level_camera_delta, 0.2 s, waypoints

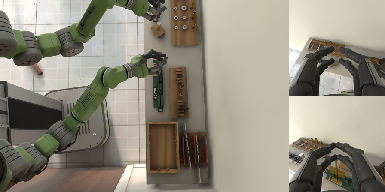R 76 1058 304, 86 33 38, 41 0 -91, 0, tips 19 -9 146, 18 4 146, -18 7 146, -18 -6 145. L 57 940 479, 71 69 17, 22 1 -98, 11, tips 18 13 146, 18 -14 147, -18 -14 146, -18 14 146. Camera 1261, 0 99 14, 100 0 0

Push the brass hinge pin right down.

R500520500499500501501t500503498i500496498m500497499r500502499 L501500500t500500500i500500500m500500500r500500500
